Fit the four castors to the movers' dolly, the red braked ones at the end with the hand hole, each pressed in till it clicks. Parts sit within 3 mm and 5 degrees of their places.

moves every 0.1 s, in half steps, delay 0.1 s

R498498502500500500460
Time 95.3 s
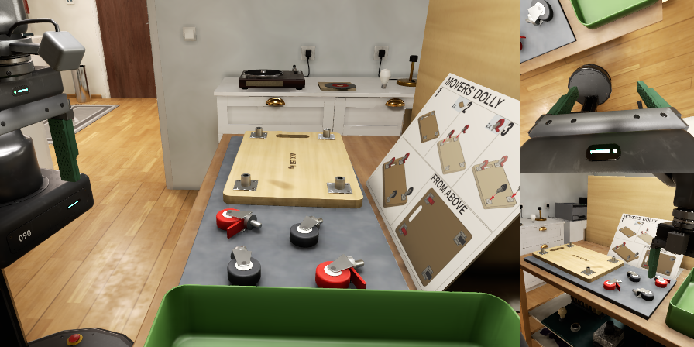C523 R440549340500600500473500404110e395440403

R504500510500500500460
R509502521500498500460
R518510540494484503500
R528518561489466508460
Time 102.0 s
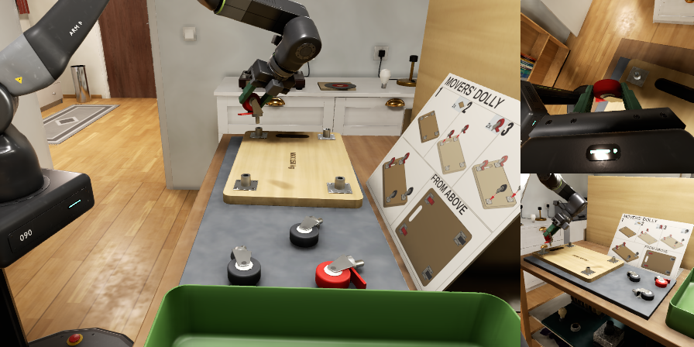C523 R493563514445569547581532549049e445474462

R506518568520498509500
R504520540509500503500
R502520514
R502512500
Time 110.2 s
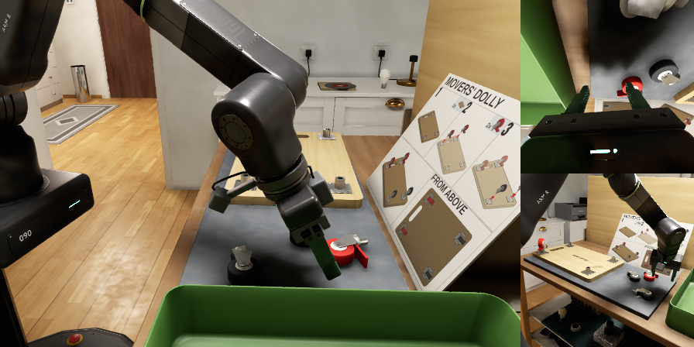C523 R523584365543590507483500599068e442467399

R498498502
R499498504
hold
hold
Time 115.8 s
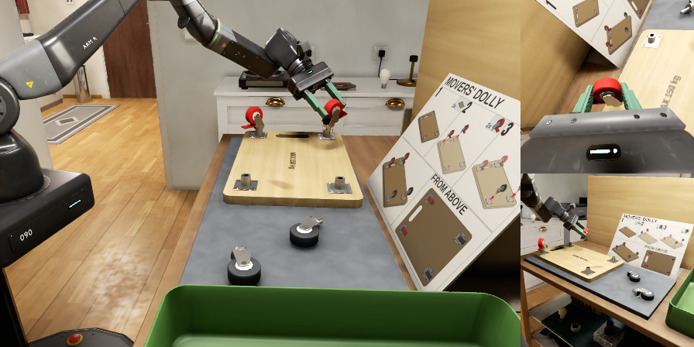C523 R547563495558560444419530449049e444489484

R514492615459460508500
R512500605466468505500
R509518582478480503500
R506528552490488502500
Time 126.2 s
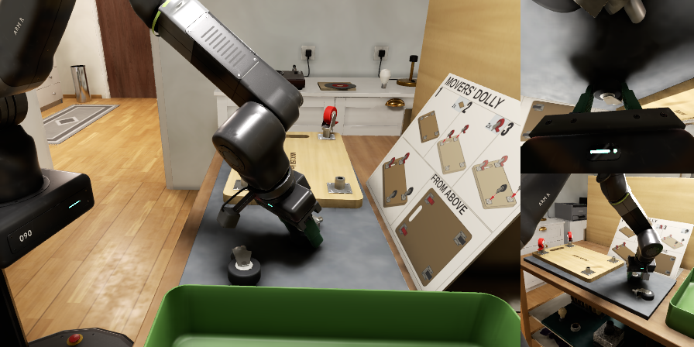C523 R520593395540585533437500578049e446469404

R511458533476474516500
R517462546463464524500
R524464551456458527500
R526468553452458530500
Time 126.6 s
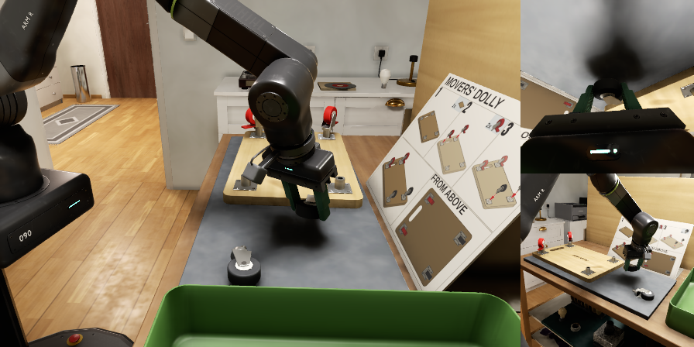C523 R523585402522595521421505562049e445466413

R526470551450462528500
R526472549447464524500
R527472546445466523500
R529470546445468521500
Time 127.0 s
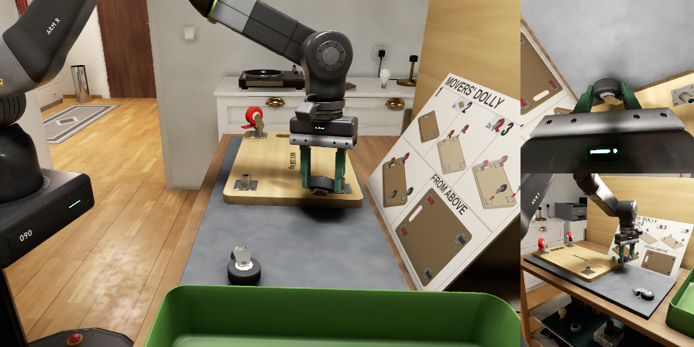C523 R529578413501599487406506535049e450470430

R529470546442470519500
R531470546440470515500
R534470547439472511500
R534470547441474509500
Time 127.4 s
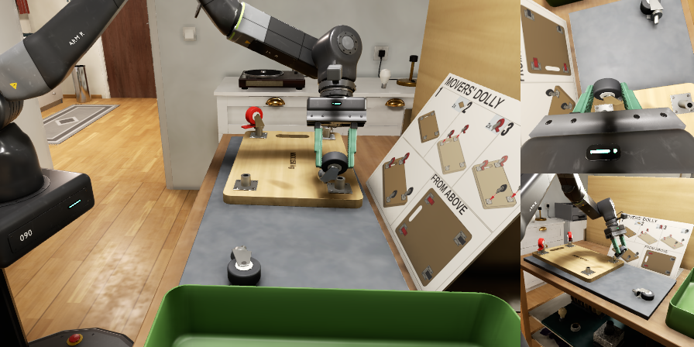C523 R536572423496584445401503511049e456481447

R534472547444476505500
R533480543454482501500
R528488540465488499500
R516502526480492501500
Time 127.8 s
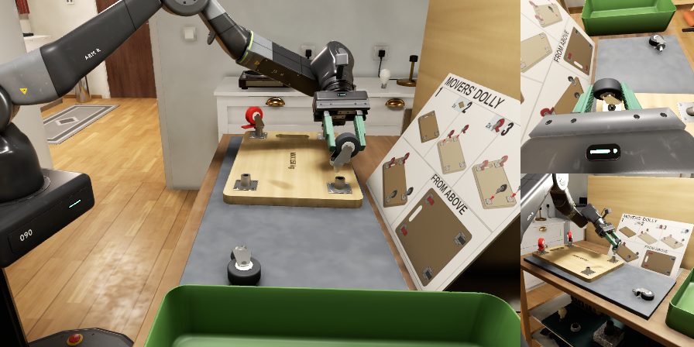C523 R544567434504558418400501495049e460494461

R506512511
R500510502
hold
hold
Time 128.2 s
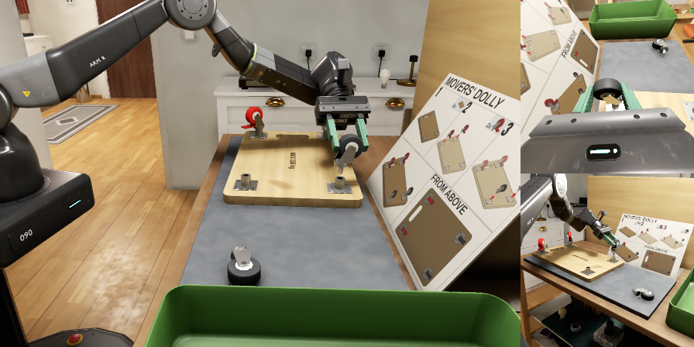C523 R546569436506553415400500493049e462501464

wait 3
R495498497
R495496495
R497496496
R498498498
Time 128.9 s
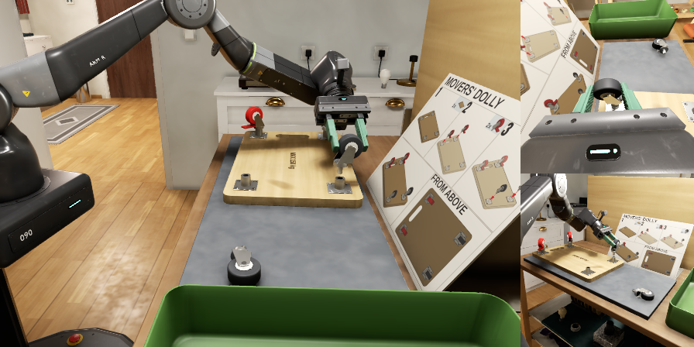C523 R546569436506553415400500493049e462500464

hold
hold
R498504498500500498500
R500510498
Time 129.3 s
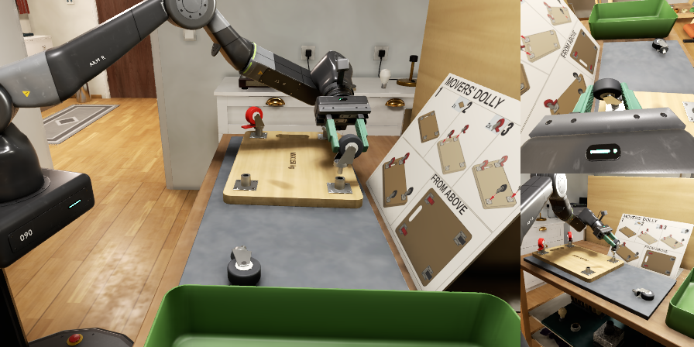C523 R546569436506553415400500493049e462500464

R500514498
R498514498
R496518499
R496524499
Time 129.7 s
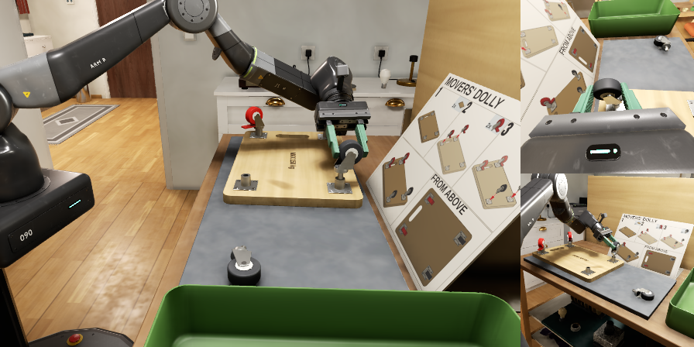C523 R546572436506553415400501493049e463502464

R498528500
R498526500
R498522498500500500500
R498526498
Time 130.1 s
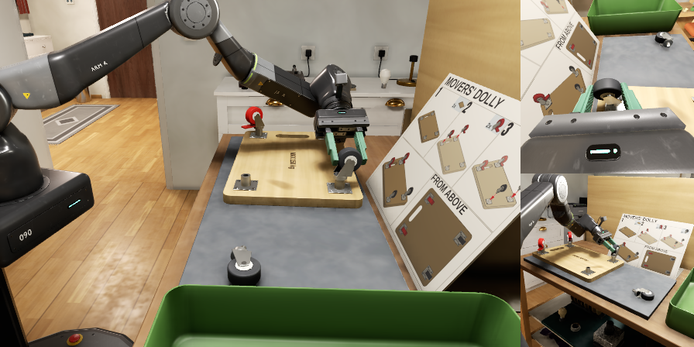C523 R546576436506552415400501493049e464505465

hold
hold
R498508498
R498496498
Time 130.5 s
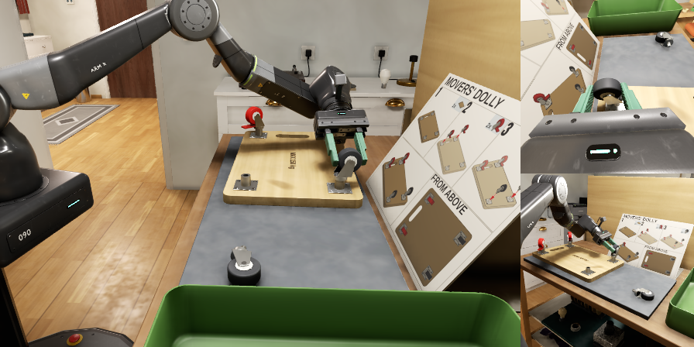C523 R546576436507551414400502493049e464506465

R498492498
hold
hold
R498496498
R498500498500500502519
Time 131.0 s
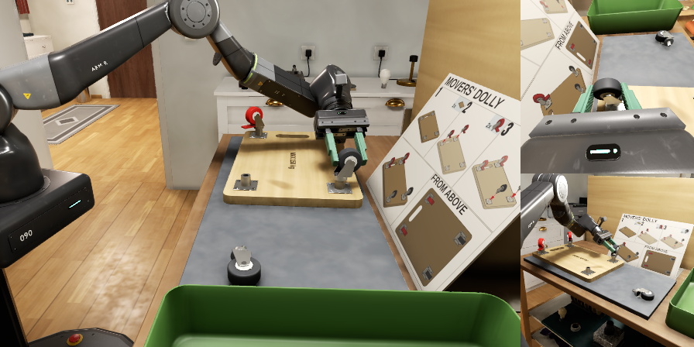C523 R546576436507552415400502493049e464505465

R498502498
hold
hold
hold
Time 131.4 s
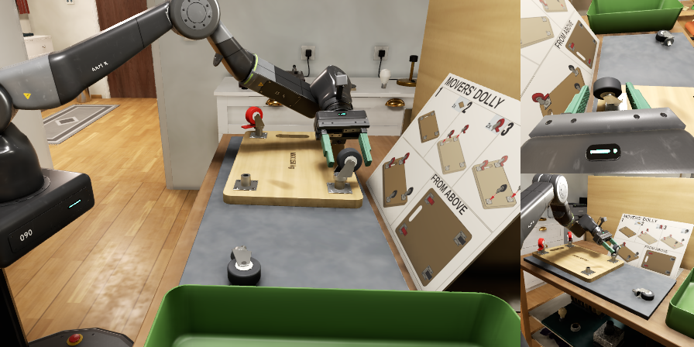C523 R546577436506552415400501493068e464505465

hold
R496484503
R494468501
R481452485506500499500
R466446463516500500500
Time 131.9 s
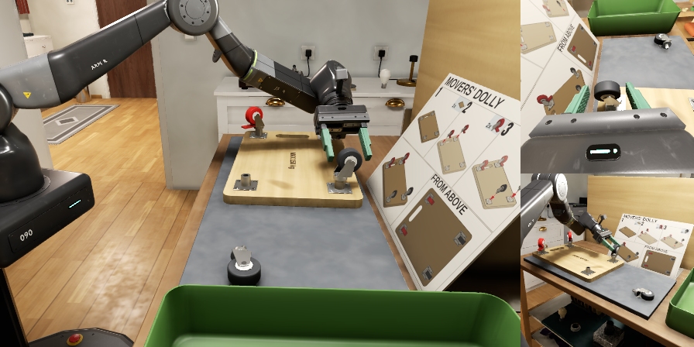C523 R545572435506554416400501493068e462499463

R448466435533502501500
R434494413547504501500
R430512403555506502500
R428518404559506501500
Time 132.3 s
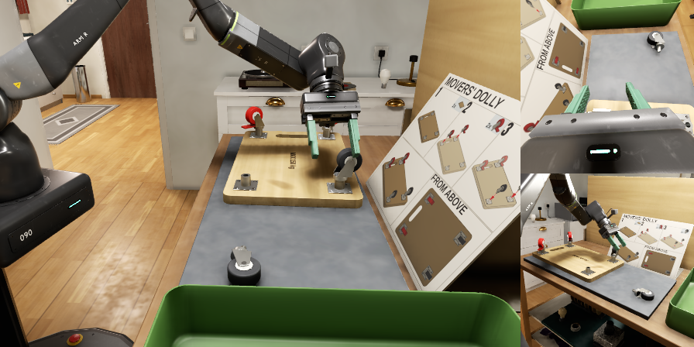C523 R532569418504577436400502496068e452476448

R429520406559504501500
R429520406559504501500
R431520405559504501500
R431520407559506501500
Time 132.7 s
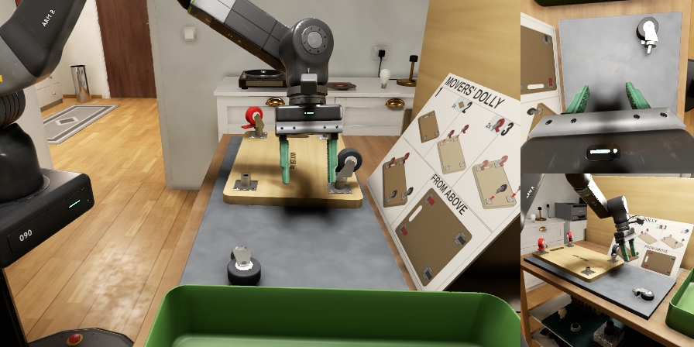C523 R519573401502595469400502499068e445465433

R431520407559506501500
R431520409557504501500
R434520413555504500500
R437520419551504500500
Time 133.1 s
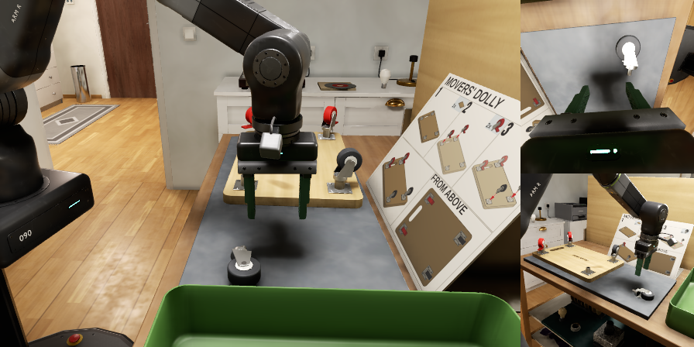C523 R505578381502599511400501503068e440462411

R447520429536502500500
R459520444520500501500
R475518469
R486518488
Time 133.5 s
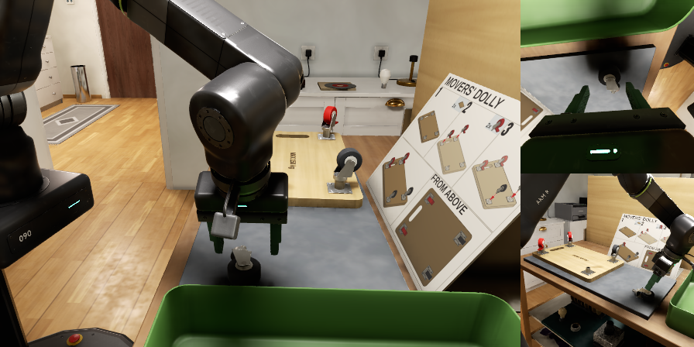C523 R495582366502594534400500505068e438467393

R494510499
hold
hold
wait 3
R501500504
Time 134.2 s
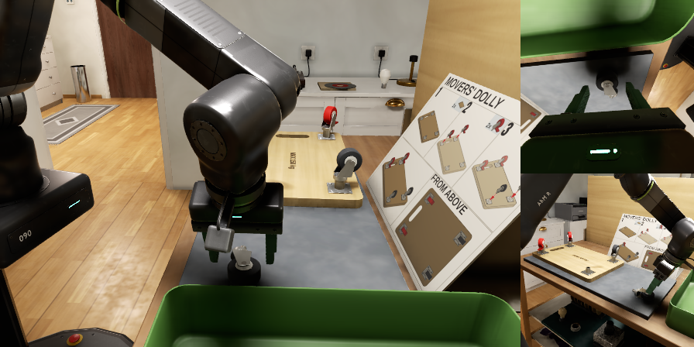C523 R494584365502594534400500505068e439468391

hold
hold
hold
R499514508
R498532514
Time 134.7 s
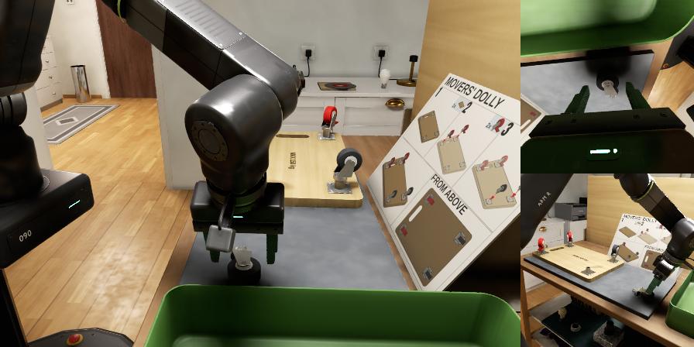C523 R494585366502594534400500505068e439468391

R498542516
R498538516
R498528514
R499518508
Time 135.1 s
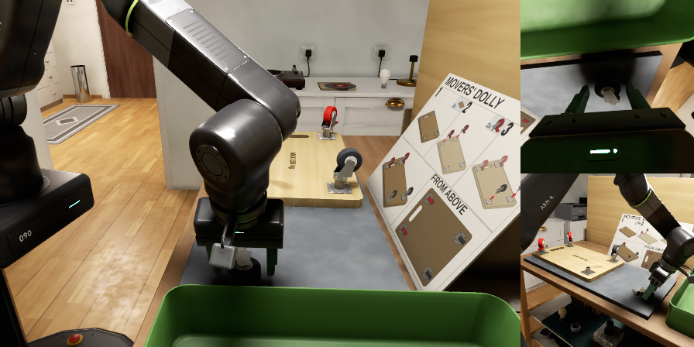C523 R494592369502594534400500505068e442471391

R499508504
hold
hold
R498498500500500500468
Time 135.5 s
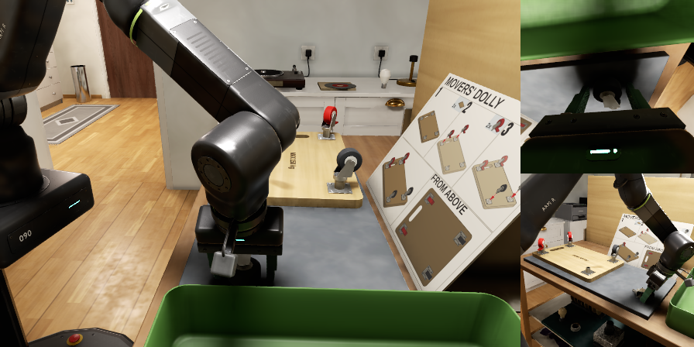C523 R494595370502594534400500505068e444472391

hold
hold
hold
hold
hold
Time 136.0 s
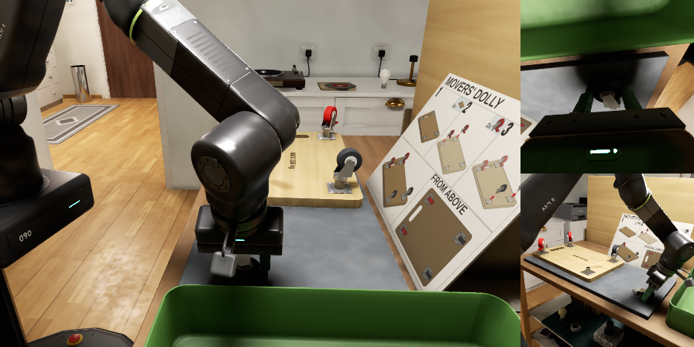C523 R494595370502594534400500505049e444472391

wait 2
R498484502
R499470508496498501500
R497460531485494506500
R493456558472488514500
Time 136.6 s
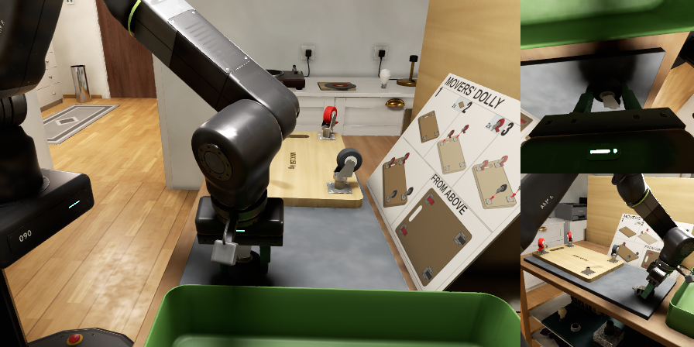C523 R494591371501595532400499504049e442470392

R493458572458482517500
R493464576450478518500
R494470578446476514500
R495472576443476509500
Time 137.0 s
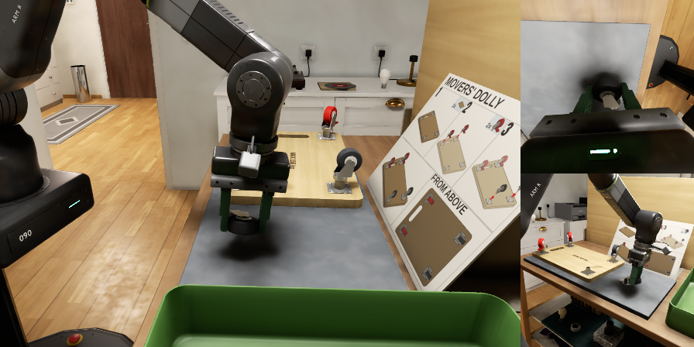C523 R493583386486599499401486492049e440462411

R497472573444476503500
R500472569445474498500
R500472567446474494500
R502472568446472490500
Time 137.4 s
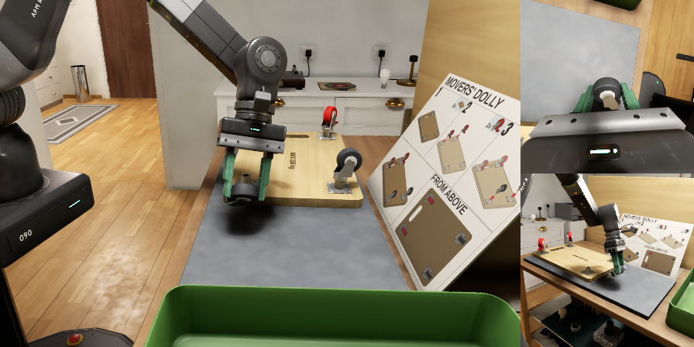C523 R493578401489589457404479481049e437458432

R505472570447470486500
R507474570451468483500
R507474574455466481500
R508472578456464478500
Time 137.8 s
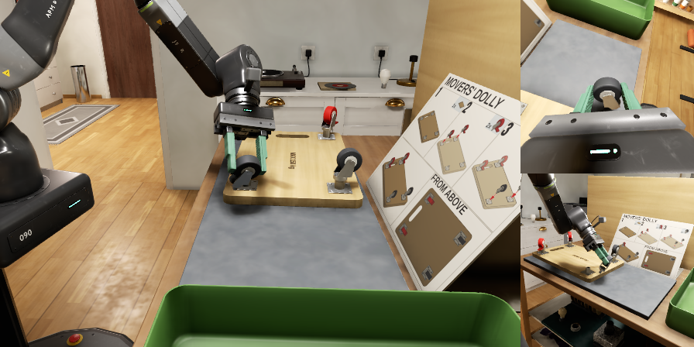C523 R494572417511567426408480468049e435459449

R506474578460464476500
R506478576466464475500
R505486572475470482500
R504494562484480488500
